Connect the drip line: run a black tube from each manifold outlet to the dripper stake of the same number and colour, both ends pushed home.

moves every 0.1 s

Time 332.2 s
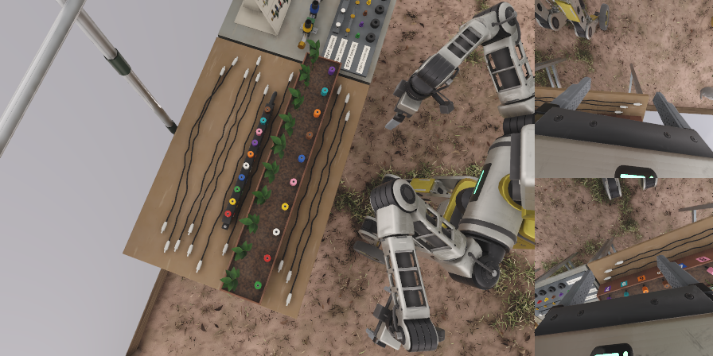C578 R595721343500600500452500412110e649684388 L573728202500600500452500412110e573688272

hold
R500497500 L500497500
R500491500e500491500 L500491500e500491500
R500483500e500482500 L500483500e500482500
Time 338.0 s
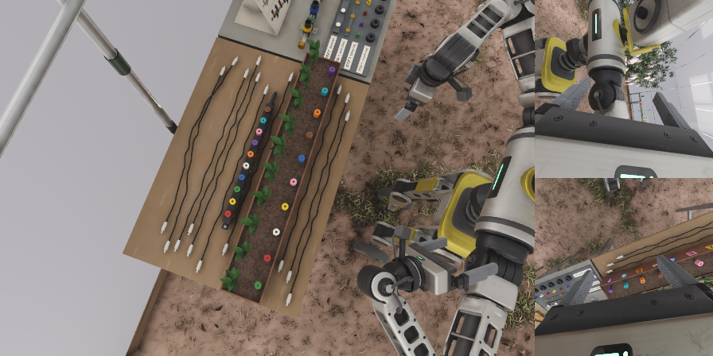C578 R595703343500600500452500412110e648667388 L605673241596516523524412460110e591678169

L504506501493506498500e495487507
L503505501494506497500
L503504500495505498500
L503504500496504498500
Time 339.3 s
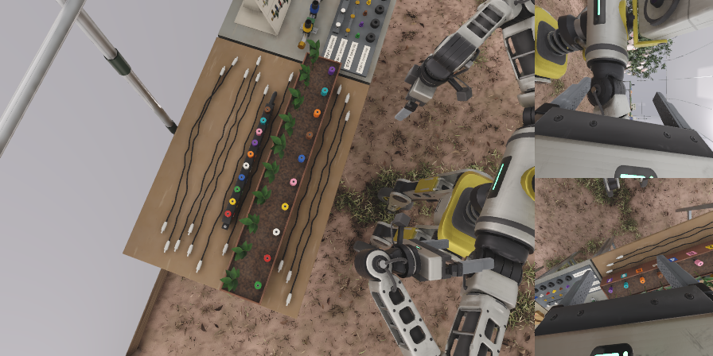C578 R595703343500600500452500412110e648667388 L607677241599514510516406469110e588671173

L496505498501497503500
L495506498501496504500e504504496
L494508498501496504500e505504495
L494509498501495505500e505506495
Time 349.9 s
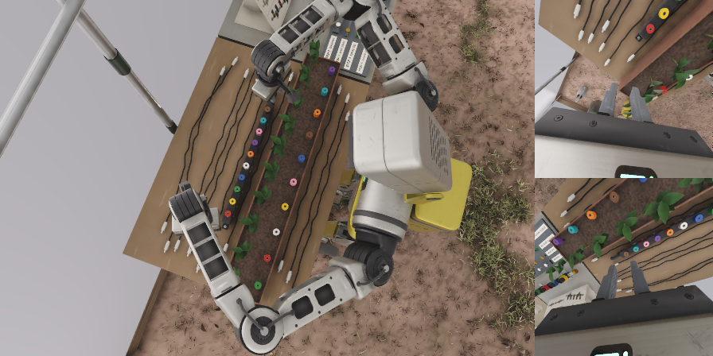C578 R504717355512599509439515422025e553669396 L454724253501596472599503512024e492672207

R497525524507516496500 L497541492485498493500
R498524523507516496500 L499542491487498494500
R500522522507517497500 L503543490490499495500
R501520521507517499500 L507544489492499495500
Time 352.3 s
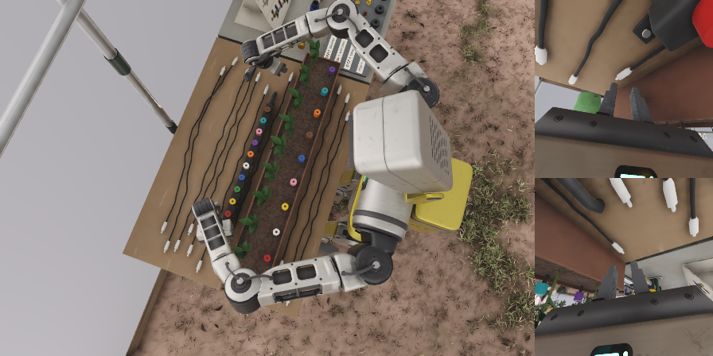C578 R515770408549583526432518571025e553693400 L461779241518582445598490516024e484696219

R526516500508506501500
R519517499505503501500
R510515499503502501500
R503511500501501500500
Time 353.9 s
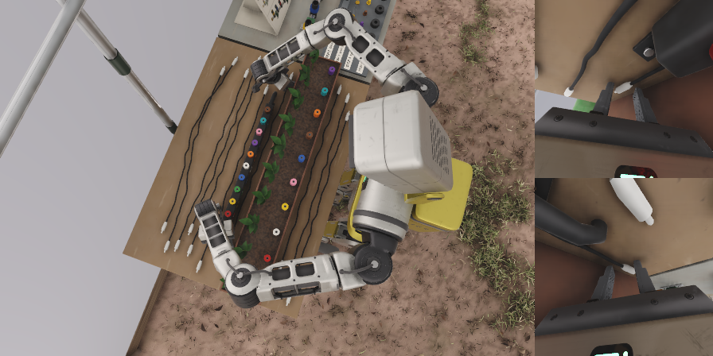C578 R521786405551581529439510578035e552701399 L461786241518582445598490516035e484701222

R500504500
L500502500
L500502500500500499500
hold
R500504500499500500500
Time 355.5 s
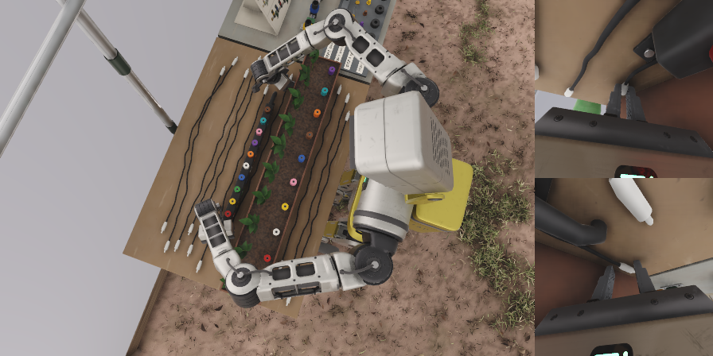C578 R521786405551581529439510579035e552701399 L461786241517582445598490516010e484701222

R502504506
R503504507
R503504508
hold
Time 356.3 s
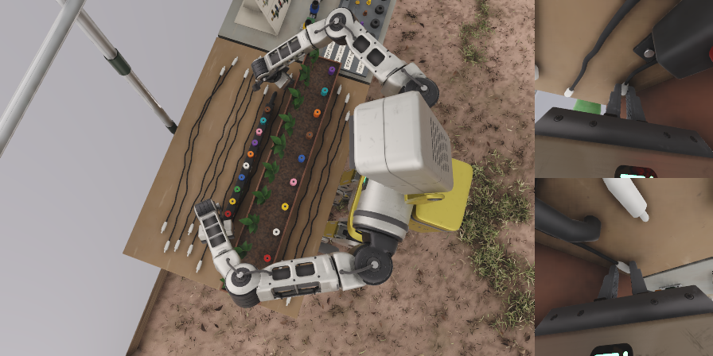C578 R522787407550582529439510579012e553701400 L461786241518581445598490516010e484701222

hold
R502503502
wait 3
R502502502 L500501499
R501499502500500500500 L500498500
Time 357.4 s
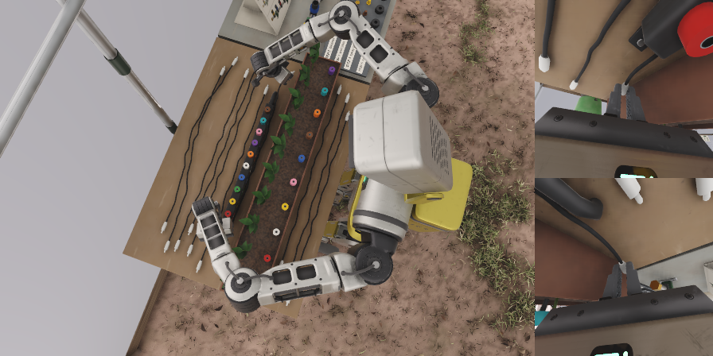C578 R520777407548583528436512576010e555697402 L461778244517585449598488514010e484697220

R486457496494493503500 L497465527511502499500
R484454496493491503500 L497464532513502499500
R482452496493491503500 L497463533513503500500
R482452495492491503500 L500463533513503501500
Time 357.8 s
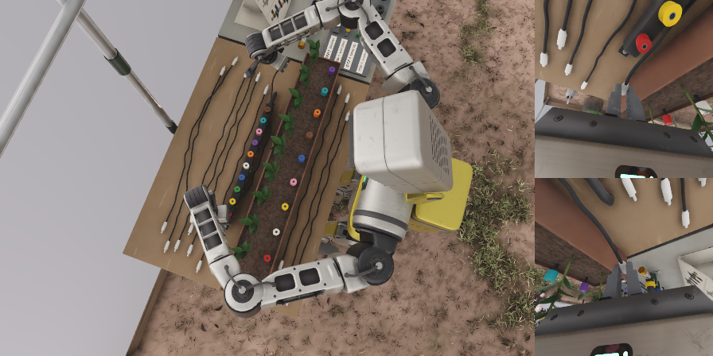C578 R513756405540588525426516565010e558687403 L459762258515593466599486507010e485689218

R482452495492491503500 L504463533512502501500
R485453496493491503500 L509463532510502502500
R491455496492491505500e508480500 L514463531509502503500e502481501
R500458497491492507500e519481506 L518464530508501504500e504481501
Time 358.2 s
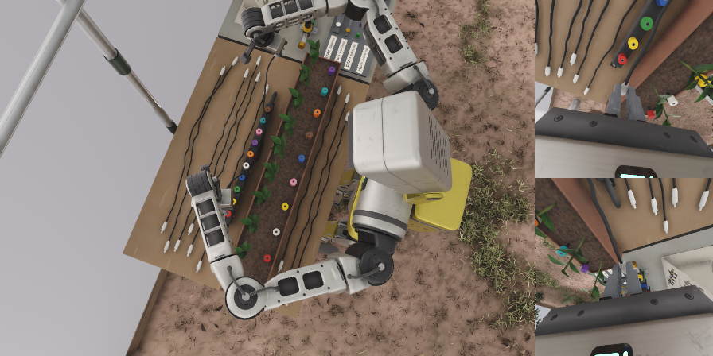C578 R507736403531593519416517552010e560679403 L464745272511597480599490502010e486682218

R509461497490492509500 L520464529508501504500e503482503
R515465497490492510500 L519464530507501504500
R518469497491494510500 L519464530507501505500
R516476498493495508500 L518465529507501505500
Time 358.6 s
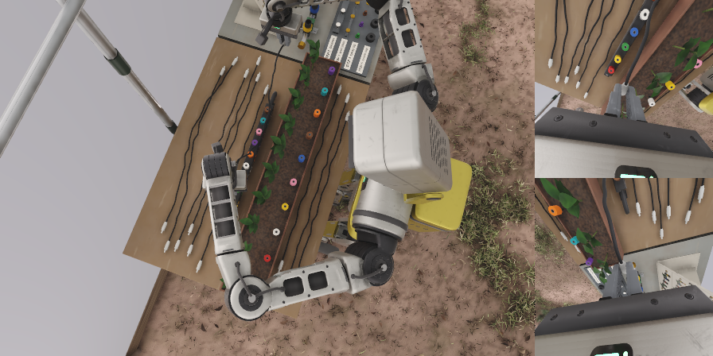C578 R514721402515599508409510541010e575675408 L473729286503600491600497500010e487674220

R512484499495496506500 L517468526507501504500
R506491499497498503500 L513475521506501503500
R502497499 L509484514504501502500
L504491508
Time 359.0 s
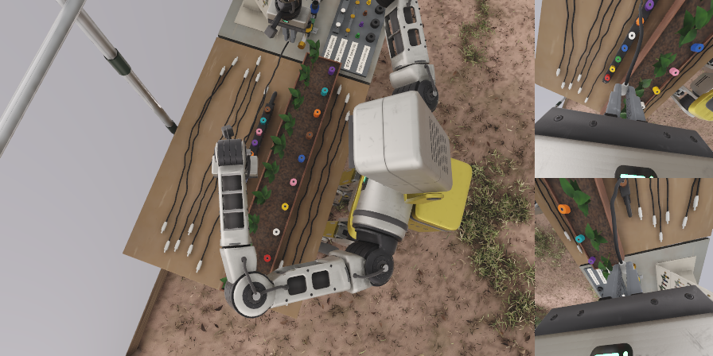C578 R517717402510599505408508538010e581675410 L478719294499600498600501498010e488668223

L501496503
hold
hold
hold
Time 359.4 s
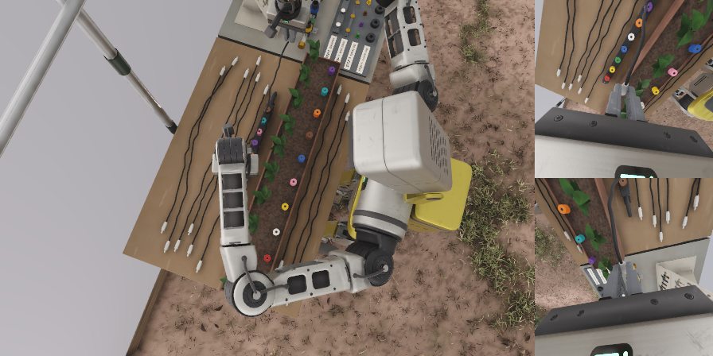C578 R517717402511599505408508538010e581675410 L478719294499600498600501498010e488668224

hold
hold
B499500503
B496500515
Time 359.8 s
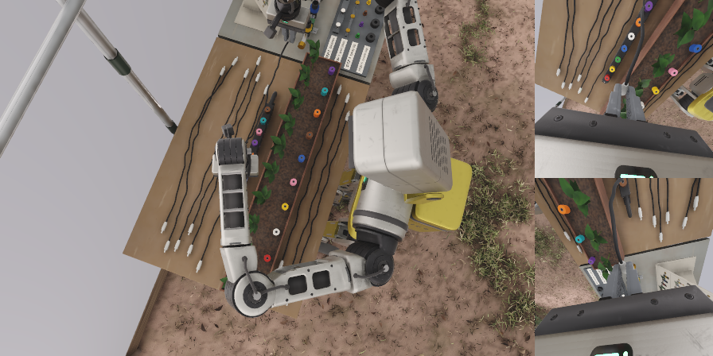C578 R516717401511599505407508537010e581675410 L478719293499600498600501499010e489668223

B492500532
R500499499 B488500547
R499499498 L500500498501500500500 B486499558
B484499564
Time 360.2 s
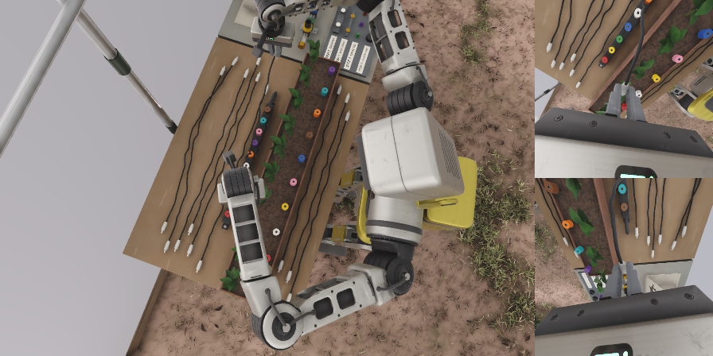C578 R504717387510599506403508522010e568675406 L483719274499600498599501515010e502668209

B484499565
R500500500499500501500 L501500500 B485499560
B487499550
B491500536
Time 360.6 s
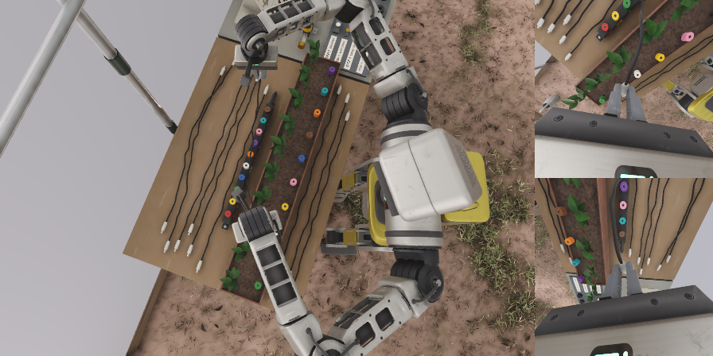C578 R493717369508599507400508505010e553675399 L493719255499600499595501531010e523668192

R501501502 B495500519
L499500501
R500500502 L499500502
hold
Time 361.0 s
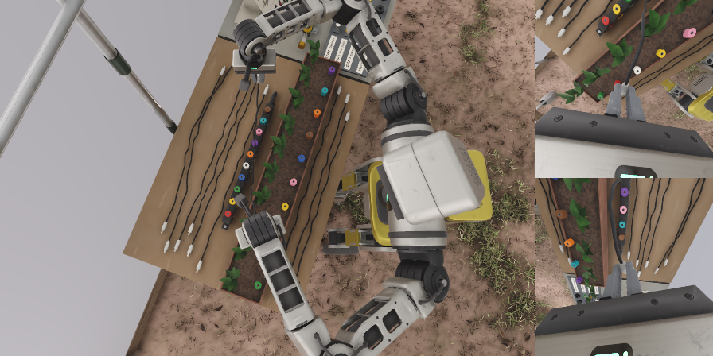C578 R492717368508599507400507503010e550675398 L494719253499600498594501533010e528668190

hold
hold
hold
hold
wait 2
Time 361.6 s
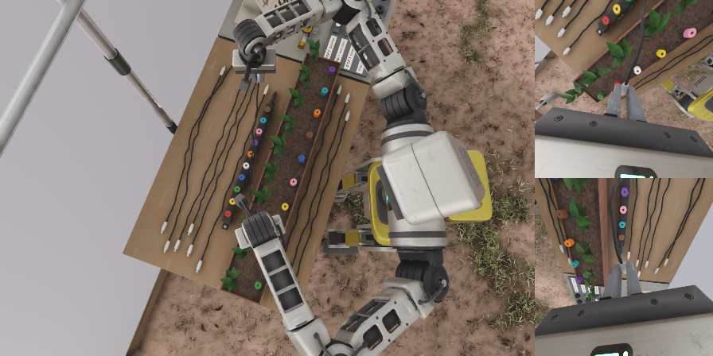C578 R492717367508599507400507504010e550675398 L494719253499600498594501533010e527668190

R504501503497499500500 L504501506502501500500
R508502506494498500500 L508502514504502501500
R514503511490496501500 L514504525507503502500
R519504514487494501500 L519506535510504502500
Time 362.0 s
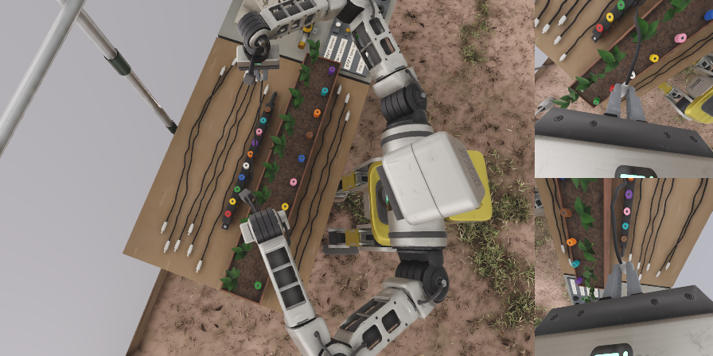C578 R496718370507600499400507499010e556678401 L497720259498600504595501530010e527669191

R521505516484494500500 L523508542513505502500
R520506515482494499500 L524509545514505502500
R516507511482494499500 L523509547515505502500
R511508507482494498500 L523510548516505502500e492509510
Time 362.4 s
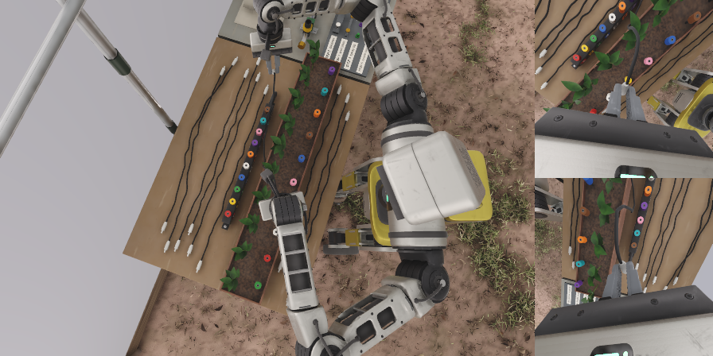C578 R504720376508596474401505488011e568685407 L507724279496597525597498523010e524673194

R507510504482494497500 L522511547517504502500e492510512
R504513501482494497500 L521510547517504502500
R499522496482495497500 L521510548517505502500
R493531491482495497500 L521510549517505503500
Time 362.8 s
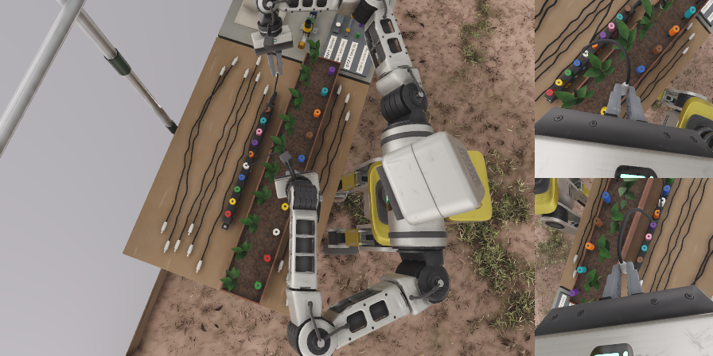C578 R506727376515585449403505478011e569689408 L517728300496587548599496516010e519678201

R487539487483494497500 L520511548517504503500
R484545484483494497500e471509490 L520511548517505502500
R485546484484495497500e467512487 L519511548517505502500
R487545486487496498500 L517511548516505503500
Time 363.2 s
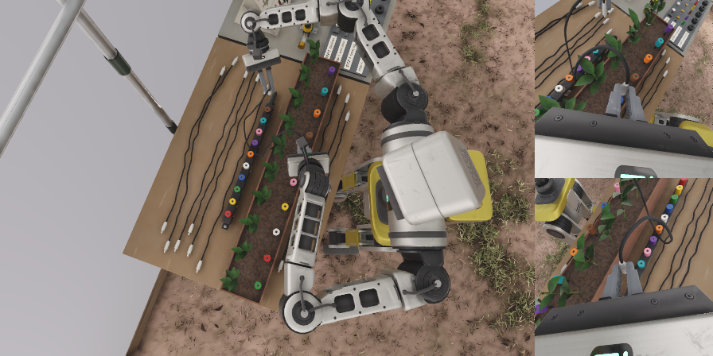C578 R500746370525568431405503469011e557693404 L527733321497572569600497507010e515687212

R491539490491497499500 L515514544515505503500
R494531494495498500500 L512516537513504503500
R497521498498499500500 L508519525509502502500e501530517
R500513500 L504520514505501501500
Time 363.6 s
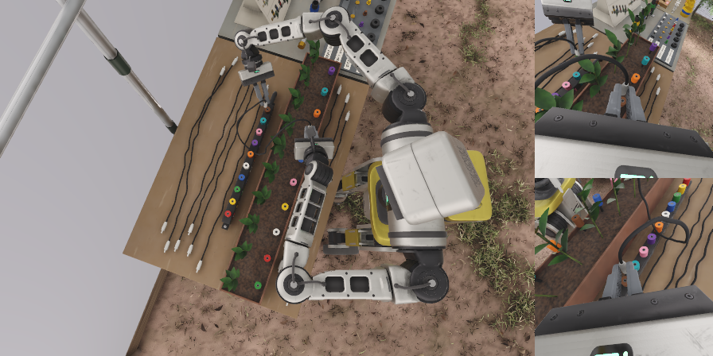C578 R497760367528560425406500465011e548700399 L532740337500558582600499501010e514702223

R501507500 L502517506
R500503500 L500513501
L499507500
L499503500
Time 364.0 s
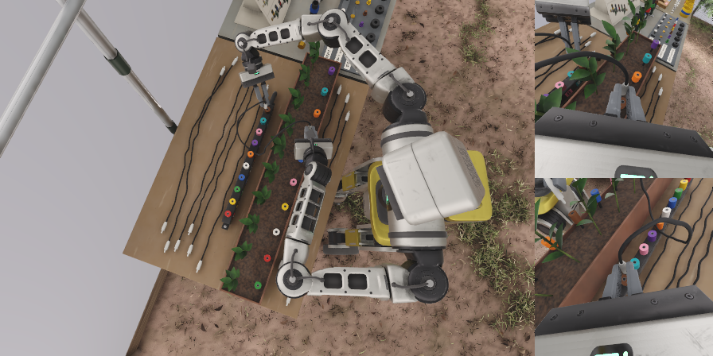C578 R497762367528561425406500465011e548701398 L533745339500556583600500500010e515707224

hold
hold
hold
R503507503498500499500 L503507498501500501500
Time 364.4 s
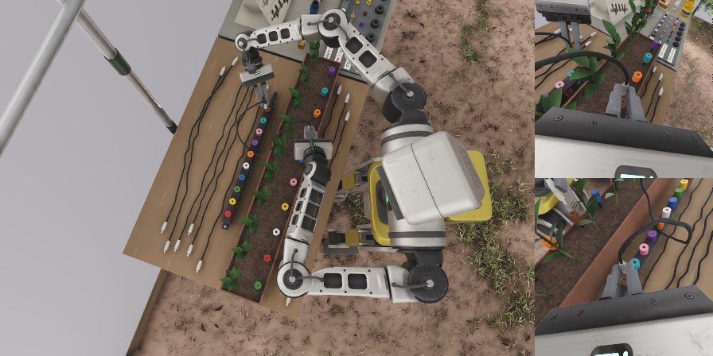C578 R497762367528560425406500465011e548701398 L533746339500556583600500500010e515707224

R505514505496500499500 L506514496501500502500
R504515504497500499500 L505514496501500502500
R503512502498500499500 L503511498
R501510501 L502510499
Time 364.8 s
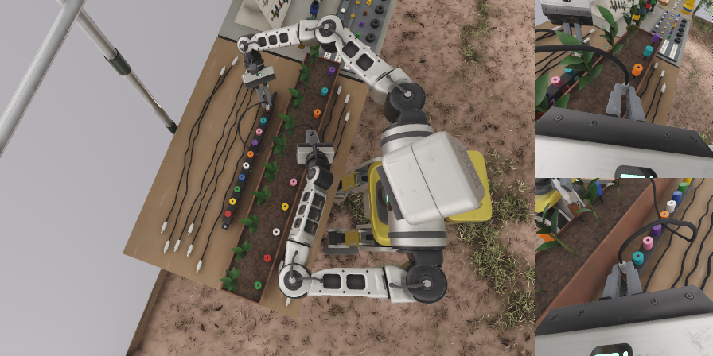C578 R499768369529556423406501466011e546705397 L535751337498555583600502500010e517714222

R500510501 L500511500
R500516500503500501500 L499516500498500500500
R500523500505500501500 L499524499495500499500e501502507
R500523501505500501500 L499524499493500499500
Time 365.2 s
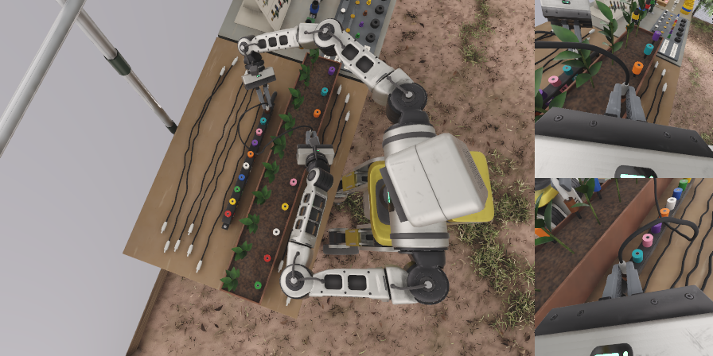C578 R499770369528557423406499466011e545707395 L535753338498554584600504500010e517716222

R500523502506500501500 L499525499
R500521502 L499525499
hold
hold
R500517501504500500500 L499518499
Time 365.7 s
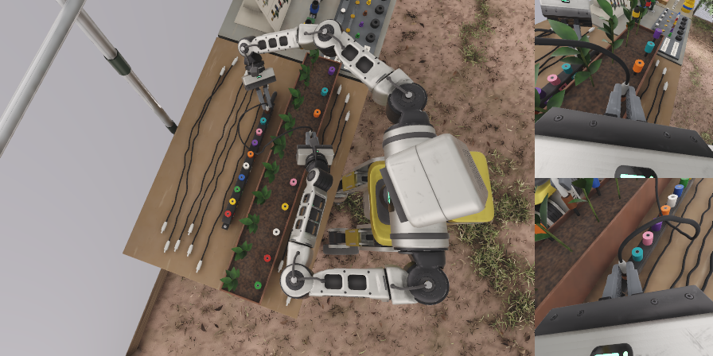C578 R499771369528558423406499465011e545707395 L535755338498554584600503500010e517717223

R500508501502500499500 L499509500496499499500
R500499501500500498500 L499499500498500499500
R500497501 L499496500499500499500
R501497500500500500500
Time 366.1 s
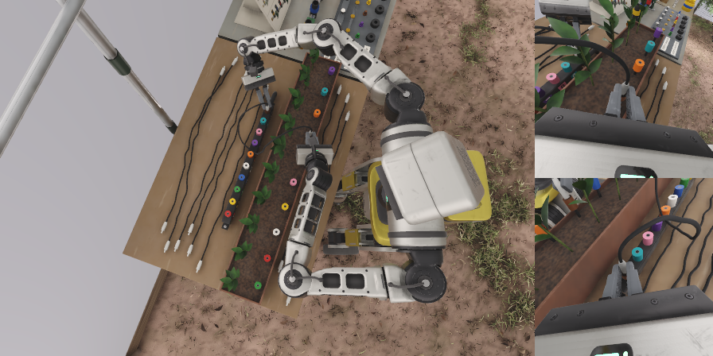C578 R499771369529557423406501465011e545707396 L535755338499556583600502500010e517716222

hold
hold
R500499500500500500500 L501500500500500500500
hold
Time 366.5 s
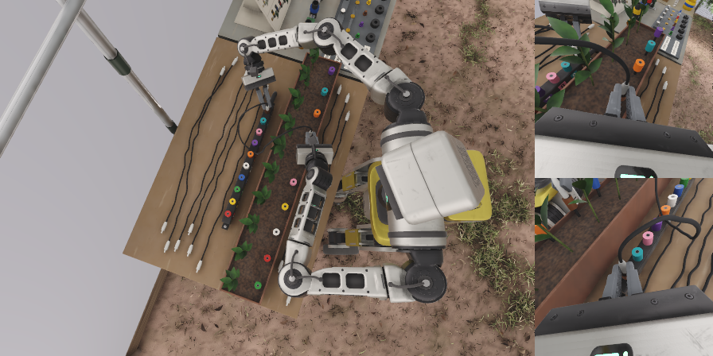C578 R499771369529557423406500465011e545707396 L535755338499556583600501500010e517716223

hold
hold
R500500500 L500500500500500500500
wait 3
R500500500500500500513 L500500500500500500514
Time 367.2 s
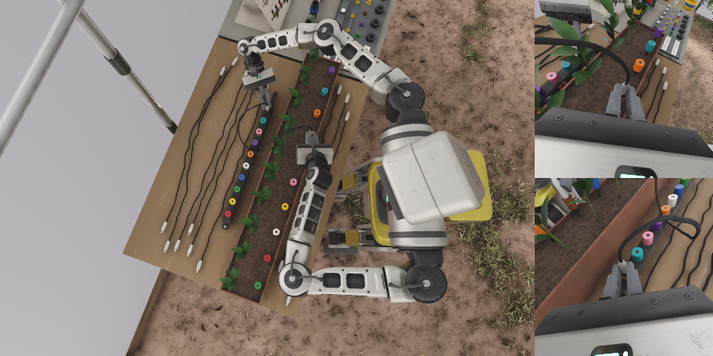C578 R499771369529557423406500465011e545707396 L535755338499556583600501500010e517716223

hold
hold
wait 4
R500497501 L500497499
R499492504 L499492497501500501500
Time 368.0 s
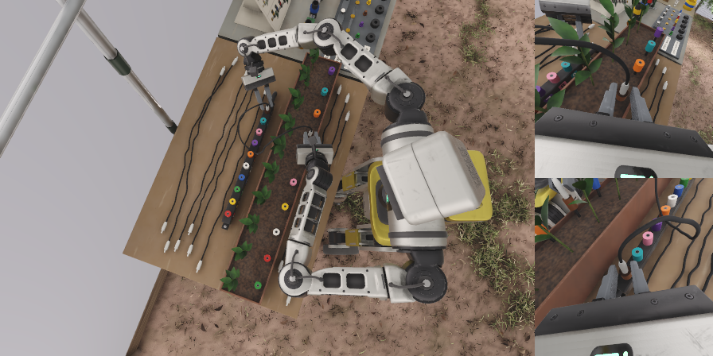C578 R499771369529557423406501465024e545707396 L535754337499556583600501500024e517716223

R498485507 L499486493
R497479510502501500500 L499481489
R496472512505503501500 L498474486
R496464512508504503500 L496466484499499500500e495469486
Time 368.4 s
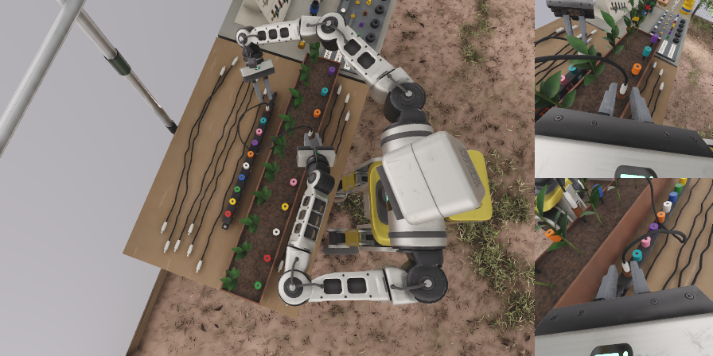C578 R497762373527560425405501467024e548702398 L534746333498556583600502500024e516710218

R497457511512505505500 L494459483498497500500e495460485
R498453510515506506500 L493454482497497500500
R498451509516507506500 L492457480496497500500
R497451509516507505500 L491464476494498500500
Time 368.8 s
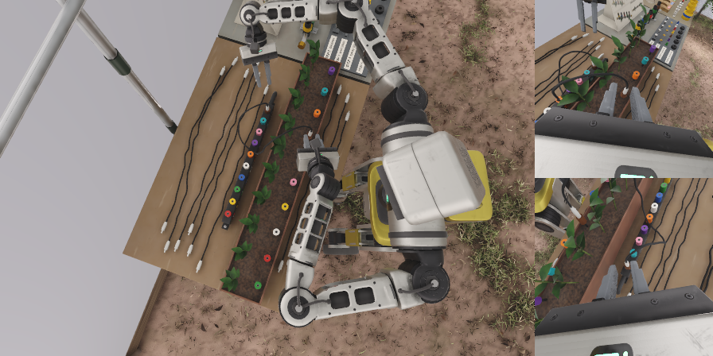C578 R496741378515577438403499476024e559691405 L531727325495559580600503505024e515692211

R497453504517506505500 L490476469492498500500
R498457497517505505500 L490489461490498500500
R499463485517504505500e505484500 L489499455488499500500e515480468
R499469474518503505500 L489506452486499500500
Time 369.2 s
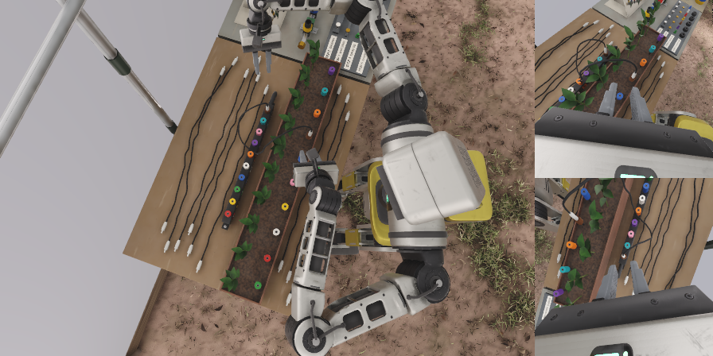C578 R495722376504591459401496484024e564685406 L527720308492570571600504507024e520680198

R499474468518502504500 L489509450485499501500
R499479466516501503500 L490510450485499501500
R499484471512501503500 L489510450485499500500
R500490480508501502500 L489510450485499500500
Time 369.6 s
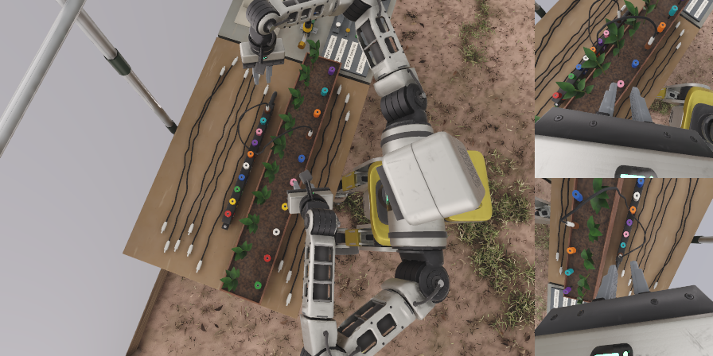C578 R495712362497598483401494485024e559678403 L522724286491584553600506507024e528678184

R500495490504500501500 L490510450485499500500
L489510450485499500500e519497477
R500500500 L489510450485499501500e519496480
L489510450485499501500e518499482
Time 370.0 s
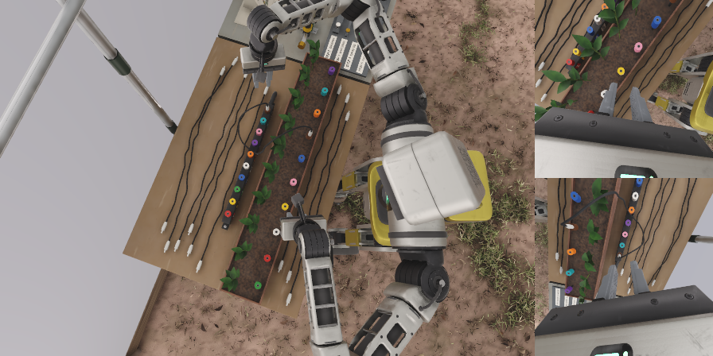C578 R495711360496599486401494485024e557677402 L517728264489594534599509507024e536677174

L489510449485499500500e517501484
L488509449485499500500
L489509453486499501500
L491508457487499501500
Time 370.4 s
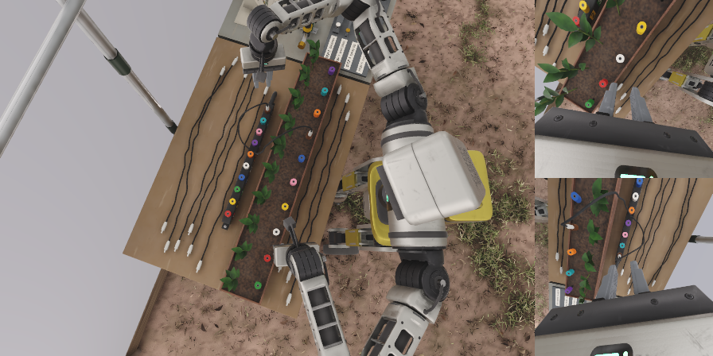C578 R495711360496599486401494485024e557677402 L512732242488599513599511506024e544679167

L493506466489499500500
L494504477493499500500
L497503488496500500500
L499501496
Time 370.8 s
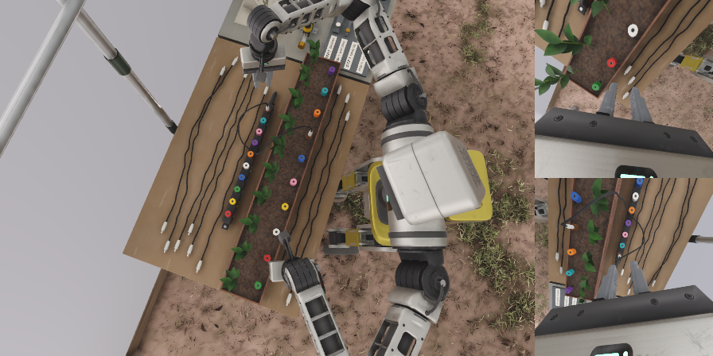C578 R495711360496599486401494485024e557677402 L510734231488599501599512506024e547680164

hold
L500500500
hold
B497500495
B488500482
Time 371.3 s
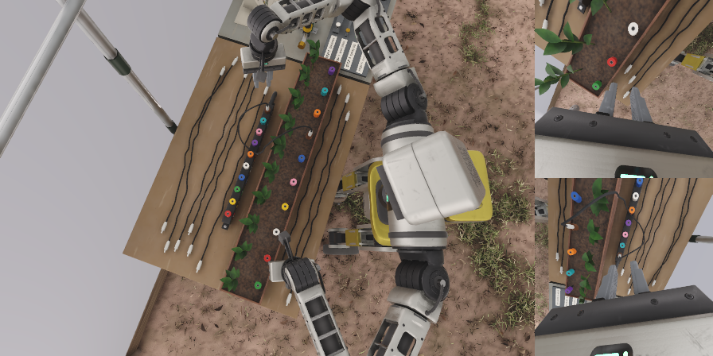C578 R495711360496599486401494485024e558677402 L510734231488599501599512505024e547680165

B477501465
L502499502 B467502451
R503499501 L501499502500500501500 B460502441
B457502436
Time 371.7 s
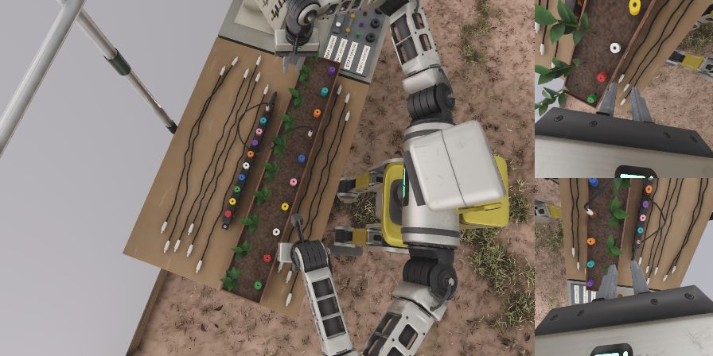C578 R521711373494599487400494499024e589677406 L517734243488599503599512491024e544680173

B457502437
B462502443
B470502454
B480501468
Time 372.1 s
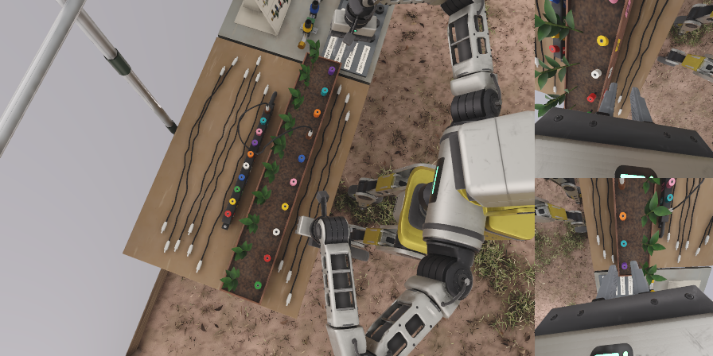C578 R556711384492599488402494517024e628677405 L529734257488599505596512474024e543680183

L498501499 B491500485
R497501500 L499500499
hold
hold
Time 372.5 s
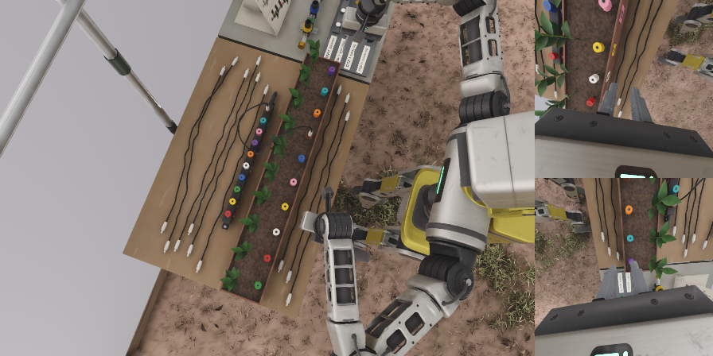C578 R560711386492599488402494519024e633677404 L530734259489599505595512471024e543680184

hold
hold
R500500500
hold
hold
